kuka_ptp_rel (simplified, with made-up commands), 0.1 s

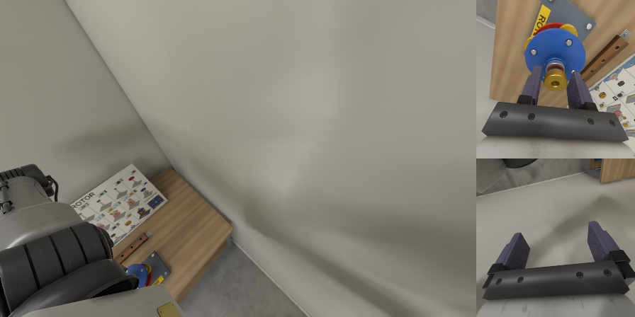R joints 151 53 -88 136 -28 96 -92, 189 -193 792, 0 0 -100, 0 100 0, 94. L joints -37 73 -76 127 -29 -55 122, -109 340 184, 0 0 -100, -34 94 0, 43. Torso joints 702. Base. Camera 213 47 959, 41 37 -83, 67 -74 0

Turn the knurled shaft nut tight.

L: GRIP(23.6)
